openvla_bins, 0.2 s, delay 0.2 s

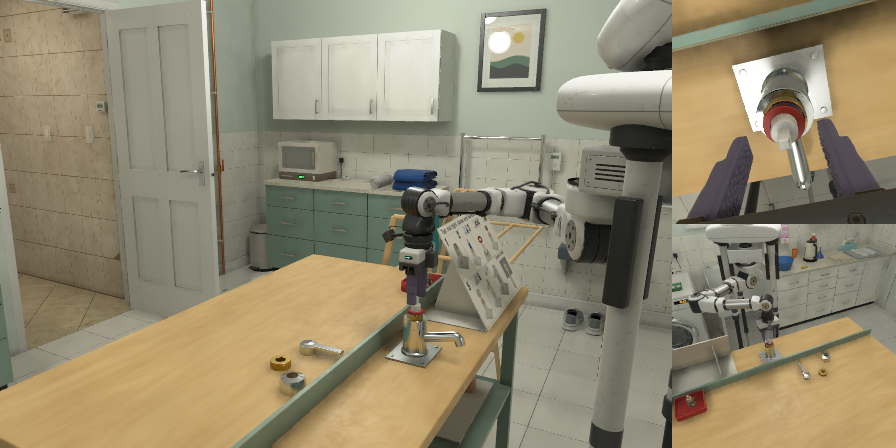R 190 169 1281, 0 98 21, 49 -18 85, 52. Base. Camera 1407, 0 -98 -21

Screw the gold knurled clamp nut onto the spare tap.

96 128 121 128 128 128 152 128 128 128
